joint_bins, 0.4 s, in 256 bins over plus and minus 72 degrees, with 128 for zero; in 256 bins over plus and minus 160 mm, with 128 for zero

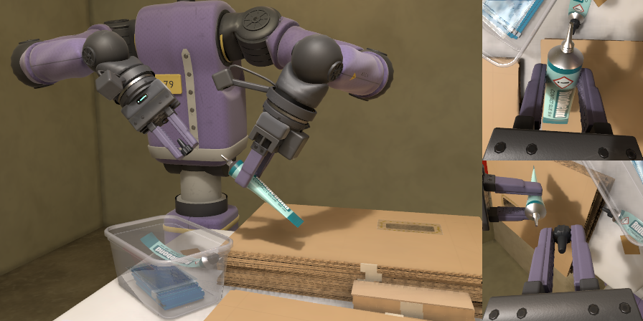R joints 83 10 -83 86 -91 52 -128, 374 149 195, 3 68 -73, 34 -70 -63, 15. L joints 44 65 -35 94 100 -87 -75, 356 241 154, 0 -51 -86, -100 5 -4, 28. Torso joints 327. Camera 957 448 284, -93 -34 -17, -34 94 -2

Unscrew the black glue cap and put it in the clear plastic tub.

137 117 117 117 122 147 188 48 110 152 129 146 124 140 106 95 128
